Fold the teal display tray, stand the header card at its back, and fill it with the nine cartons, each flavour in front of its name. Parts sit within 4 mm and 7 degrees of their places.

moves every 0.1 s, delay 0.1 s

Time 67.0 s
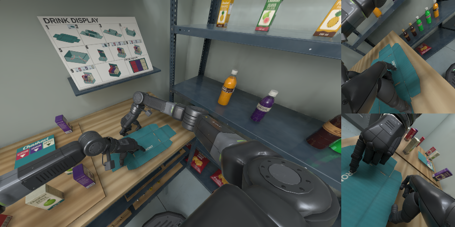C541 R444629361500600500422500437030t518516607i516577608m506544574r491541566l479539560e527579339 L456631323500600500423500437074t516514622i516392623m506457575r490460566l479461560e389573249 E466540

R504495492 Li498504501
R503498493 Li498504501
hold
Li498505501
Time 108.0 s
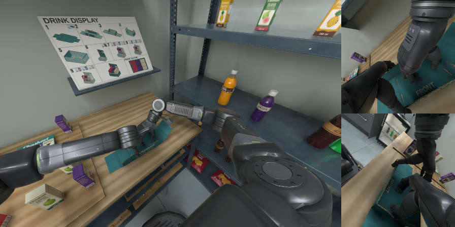C541 R470628346499600499420499440039t515521624i523574625m506574626r490540564l479540558e560581339 L453624334500600500561499421096t515520618i521386618m504385619r488383615l472394601e405559268 E466540

R501459498498500503500t500498500i500501500e504484505 L500499498t500495502i500504502
R501459498498500503500i500501500e503484505 Lt500494502i500504502m500503502l499498499
R503463499498500503500e504488503 Lt500495502l499499499e501497501
R517476511498500503500 Lt500499501r500499500l499499500
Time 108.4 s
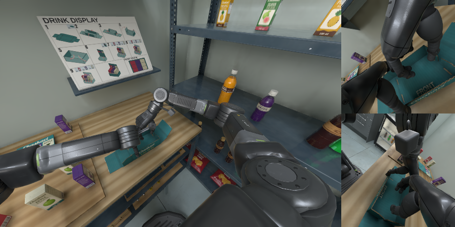C541 R470613346495600497421494439042t515518624i524575625m506575626r490540566l479539559e562575340 L453624334500600500561500421096t515515620i521389620m504388621r488384616l473395602e404559268 E466540

R533489523497500503500 Lt500502500i500500501
R542497529497500503500 Lt500503499m500500501l500499499
R544498530497500503500
R544497530497500503500 Li500502501m500501501
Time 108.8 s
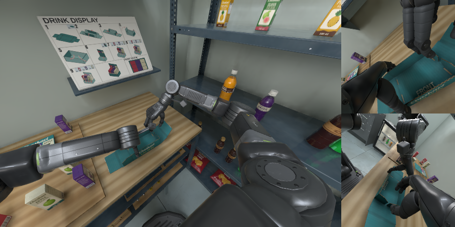C541 R484608355490599493421488440042t515518624i524575625m506575626r490540566l479539559e570573339 L453624334500600500561499421096t515517620i521389621m504389622r488383616l472394601e404558268 E466540

R543497530497500503500 Lt500501500i500501501l500499499
R543496530498500503500e514493496
R540499528498500503500e510494497 Lt500501500
R529507520497500505500e505499498
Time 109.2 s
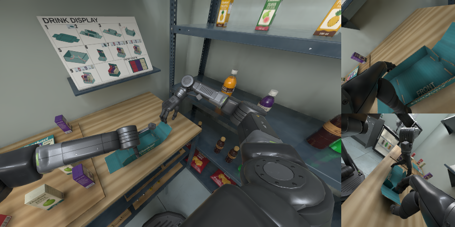C541 R501607368485598489422482441042t515518624i524575625m506575626r490540566l479539559e577571336 L453624334500600500561500421096t515518620i521389622m504390623r488383616l472393600e404558268 E466540

R517516510495499506500 Li500501500
R505522502495499506500
R498523498495500506500
R496519496496500505500 Li500501500m500501501
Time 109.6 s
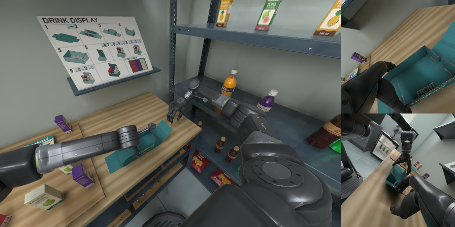C541 R507614372477596482424471442042t515518624i524575625m506575626r490540566l479539559e578573335 L453624334500600500561499421096t515519619i521390622m504390623r488383616l472393600e404558268 E466540

R497513496498500503500
R498506497
hold
R500499499500500500500
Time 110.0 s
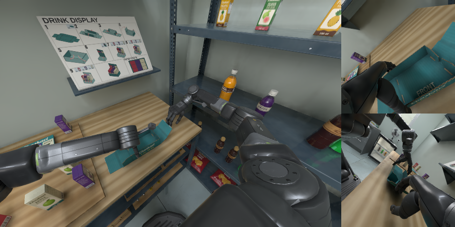C541 R506619371473594480425466443042t515518624i524575625m506575626r490540566l479539559e577577335 L453624333500600500561499421096t515519619i521390622m504391624r488383616l472393600e404558268 E466540

hold
hold
R492489493501500498500
R484482488502499497500
R482481486m500501500
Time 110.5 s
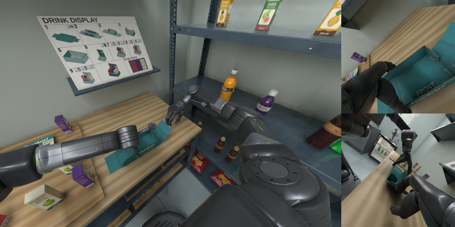C541 R504617370474595480425467442042t515518624i524575625m506574626r490540566l479539559e577576335 L453624333500600500561499421096t515519619i521390622m504391624r488383616l472393600e404558268 E466540

R483487487500500501500
R485489488499500502500
R485491487498500502500
R483492486m501502499
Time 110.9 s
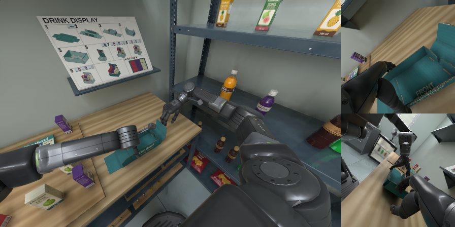C541 R498612365474594480426467442042t515518624i524575625m506574625r490540566l479539559e577576335 L453624334500600500561499421096t515519619i521390622m504391624r488383616l472393600e404558268 E466540

R481494484
R479496482e498500501
R477498481
R476500480m500500501
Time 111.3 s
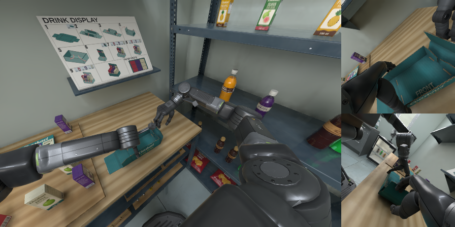C541 R490610359473594479426466442042t515518624i524575625m507576624r490540566l479539559e576576335 L453624334500600500561499421096t515519619i521390622m504391624r488383616l472393600e404558268 E466540

R476504480
R480509483
R485513487501500500500
R489514490502500498500
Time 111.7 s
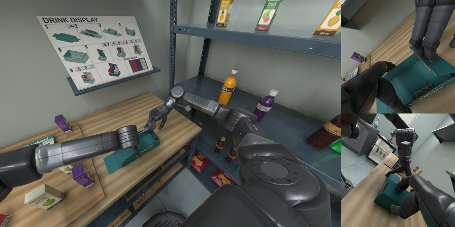C541 R481613352474594479426466442042t515518624i523575625m507576625r490540566l479539559e573578336 L453623334500600500561499421096t515519619i521390622m504391624r488383616l472393600e404558268 E466540

R491514492504500495500
R494512494507500492500
R495512495509500489500m499500500
R497511497510500487500
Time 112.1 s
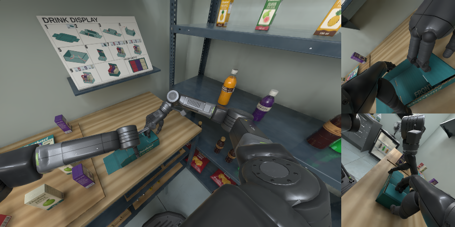C541 R478618350479597484424474441042t515518624i524575625m507575625r490540566l479539559e570580336 L453623334500600500561499421096t515519619i521390622m504391624r488383616l472393600e404558268 E466540

R498509498510500488500e492491506
R500508499508500490500
R501506499506500492500
R500503499504500495500
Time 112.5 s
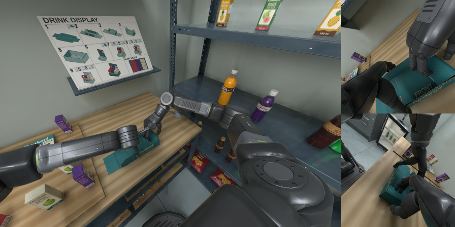C541 R478623350497600498421497439042t515518624i524575625m506575625r490540566l479539559e567577338 L453624334500600500561499421096t515519619i521390622m504391624r488383616l472393600e404558268 E466540

Rm501500501
R500499499
hold
hold
hold
